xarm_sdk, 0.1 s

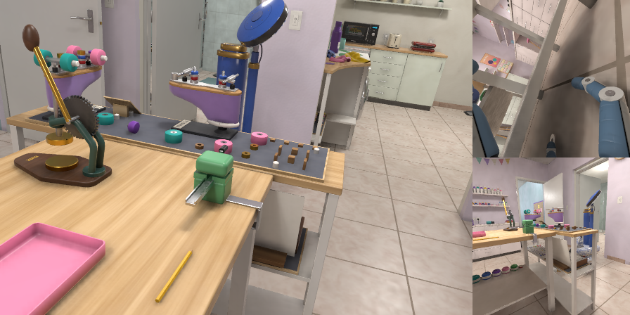R 590 -152 60, 76 -64 -10, -2 13 -99, 142, tips 0 -109 127, 39 22 146, -96 55 128. Base. Camera 1838 668 1246, -88 -26 -39, -32 94 10
arm.set_servo_cartesian([590.0, -152.3, 60.1, -95.8, 5.2, -130.7])
arm.set_gripper_position(850)
arm.move_thumb(0.0, -108.6, 127.2)
arm.move_index(38.9, 22.4, 146.3)
arm.move_middle(-95.8, 55.3, 128.4)
base.move(0.0, 0.0, 0.0)

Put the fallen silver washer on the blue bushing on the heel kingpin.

arm.set_servo_cartesian([595.7, -152.1, 59.9, -95.8, 5.2, -130.7])
arm.move_thumb(0.0, -109.3, 126.5)
arm.move_index(39.1, 22.6, 146.4)
arm.move_middle(-96.0, 55.5, 128.1)
base.move(0.1, 0.1, 0.0)
